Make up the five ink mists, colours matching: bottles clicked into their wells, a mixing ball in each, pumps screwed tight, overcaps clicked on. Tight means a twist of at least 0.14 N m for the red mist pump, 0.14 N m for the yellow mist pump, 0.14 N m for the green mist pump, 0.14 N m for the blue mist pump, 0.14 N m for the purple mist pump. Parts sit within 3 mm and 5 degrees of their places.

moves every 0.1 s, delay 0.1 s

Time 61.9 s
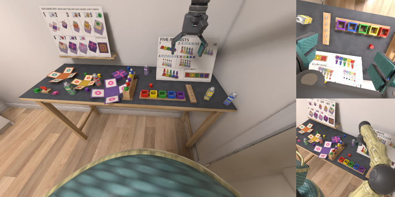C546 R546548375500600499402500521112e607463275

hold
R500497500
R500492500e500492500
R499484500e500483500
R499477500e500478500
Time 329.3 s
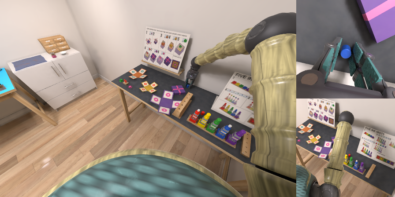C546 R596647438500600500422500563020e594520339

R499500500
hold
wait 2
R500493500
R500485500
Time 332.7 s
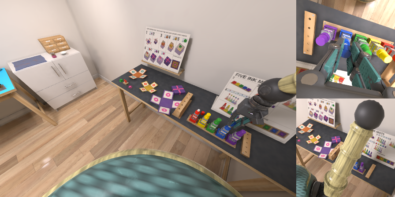C546 R614614319500600501422499563018e609456251

hold
hold
R500507501
R501514501
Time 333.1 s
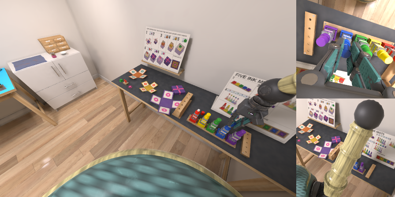C546 R614615319500600500422500563018e609456252

R501516501
R500514500
R499511500
R499509500
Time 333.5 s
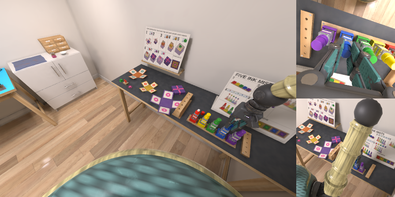C546 R614621319500600500422500563018e610459258

R500510500
R500511500
R500512500
hold
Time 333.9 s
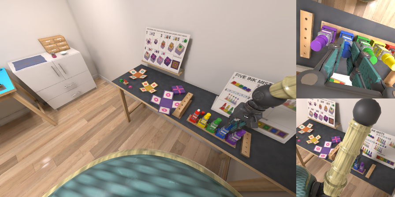C546 R614621319500600500422500563017e610459260

hold
R500504500
R500498500
R500497500
hold
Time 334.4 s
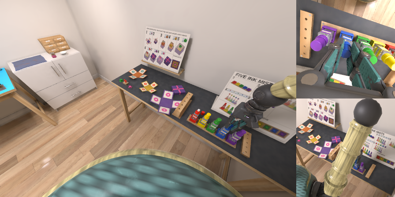C546 R614621319500600500422500563017e609458259

hold
hold
R500500500500500500521
hold
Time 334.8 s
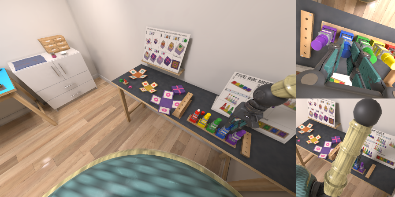C546 R614620319500600500422500563017e609458258

R499499500
hold
hold
hold
R500504500
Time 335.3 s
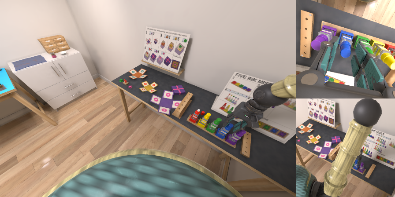C546 R614620319500600500422500563039e609458258

R500510500e504505510
R500519500e505508520
R499525500e503511528
R499526500
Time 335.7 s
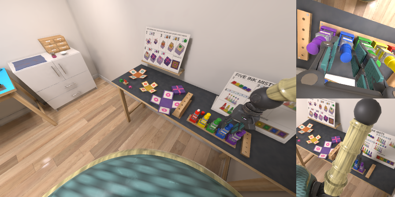C546 R614626319500600500422500563039e610460263

R499521500
R500514499500500500500
R500509499
hold
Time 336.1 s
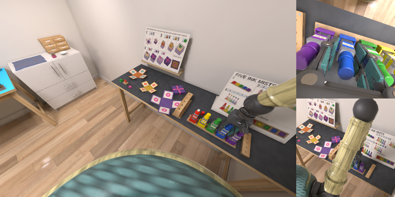C546 R614634319500600500422500563039e611464273

hold
hold
R499500500500500500461
hold
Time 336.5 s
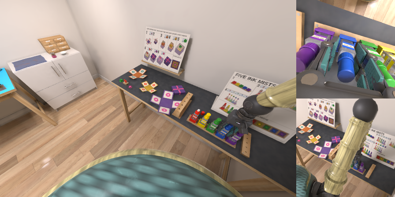C546 R614635319500600500422500563039e611465275

hold
hold
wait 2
R500504500
R500508500
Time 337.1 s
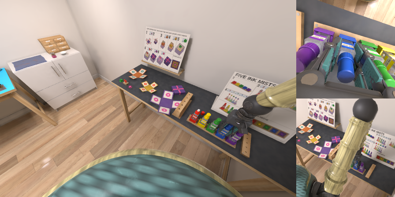C546 R614635319500600500422500563029e611465275

R500510500
R500511500
R500512500
hold
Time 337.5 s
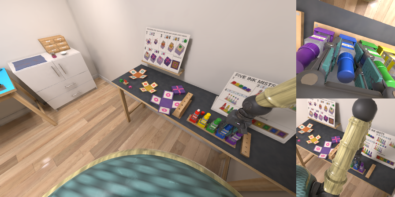C546 R614636319500600500422500563029e611465276

hold
R500505500
R500499500
R500498500
hold
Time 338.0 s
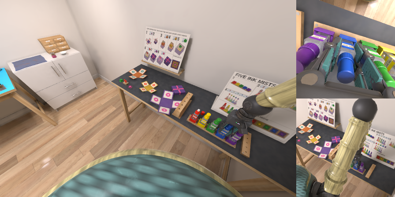C546 R614635319500600500422500562029e610465275

hold
R499498500500501500510
hold
hold
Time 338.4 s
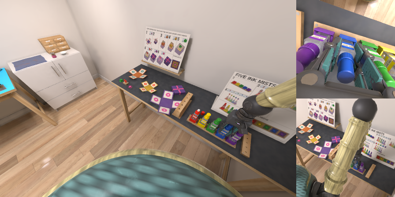C546 R614635319500600500422500563033e610465276

hold
R500500500
hold
hold
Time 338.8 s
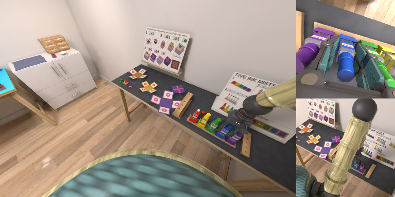C546 R614635319500600500422500563039e610465275

R500494500
R500486500
R500473500
R499463500e500485457
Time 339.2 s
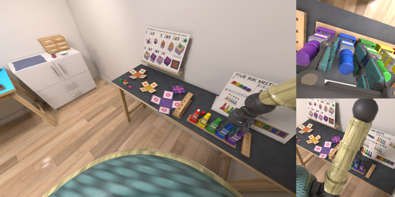C546 R614631319500600500422500563039e610463272

R498457503e500485453
R497459508
R494471521
R489486535499500500516
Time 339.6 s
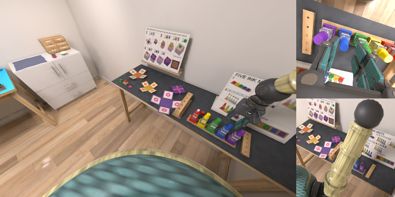C546 R613614322500600501422500563039e609457254

R486503545
R485515548500500500523
R486523546e499519551
R487528543
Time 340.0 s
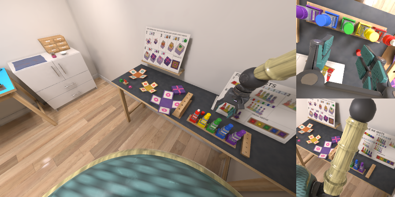C546 R607616340500600500422501563062e606459266

R488534539
R489537535
R491537527
R494534517
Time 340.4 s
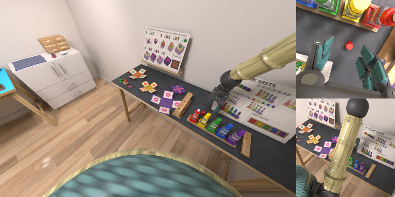C546 R603630356500600499422501563062e604469289

R497525509
R499516503
R500507500
hold
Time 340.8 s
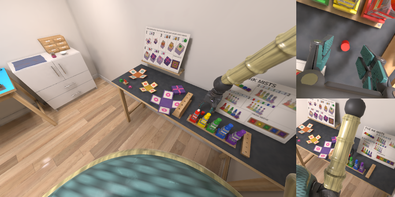C546 R602639359500600500422500563062e603476300

hold
R500504500500500500468
R500509499
R500514499
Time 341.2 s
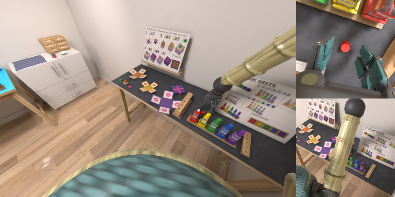C546 R602641359500600500422500563048e603477301

R500516499
R500513500
R500508500
hold
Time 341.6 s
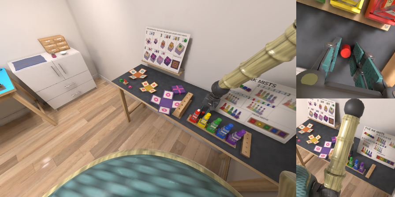C546 R602646359500600500422500563030e603480305

hold
R499500500500500500470
hold
hold
